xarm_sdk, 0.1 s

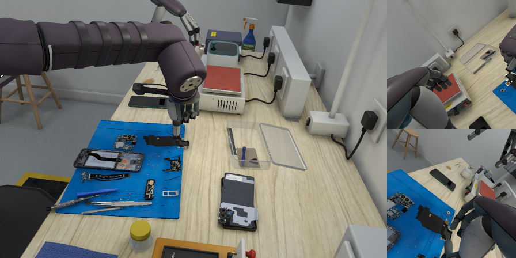R 699 -3 61, 1 2 -100, -10 100 2, 9, tips 16 24 122, 16 60 122, 6 35 79, -9 32 70, -23 32 62. L 637 228 212, 0 0 -100, -100 0 0, 114, tips 15 24 137, 21 -109 141, 4 -109 140, -13 -110 136, -28 -111 118. Camera 788 -690 513, -5 84 -53, 99 11 7
right.set_servo_cartesian([699.1, -2.9, 61.2, 178.7, 0.9, -174.6])
right.set_gripper_position(64)
right.move_thumb(15.6, 23.7, 122.1)
right.move_index(16.0, 60.2, 122.5)
right.move_middle(6.4, 34.5, 79.3)
right.move_ring(-8.8, 31.9, 69.8)
right.move_little(-22.6, 31.6, 62.4)
left.set_servo_cartesian([637.4, 228.3, 212.2, 179.9, 0.0, -90.1])
left.set_gripper_position(850)
left.move_thumb(15.1, 24.4, 137.4)
left.move_index(21.0, -109.3, 140.6)
left.move_middle(4.0, -109.3, 140.5)
left.move_ring(-12.5, -110.0, 135.9)
left.move_little(-28.0, -111.1, 118.1)

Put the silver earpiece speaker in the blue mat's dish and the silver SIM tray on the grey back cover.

right.set_servo_cartesian([703.7, -57.5, 60.3, 178.7, 0.7, -174.5])
right.move_thumb(15.6, 23.4, 122.1)
right.move_index(16.0, 59.7, 122.3)
right.move_middle(6.3, 34.7, 79.6)
right.move_ring(-8.8, 31.8, 69.8)
right.move_little(-22.7, 31.9, 61.8)
left.set_servo_cartesian([637.5, 228.6, 212.1, 179.9, 0.0, -90.1])
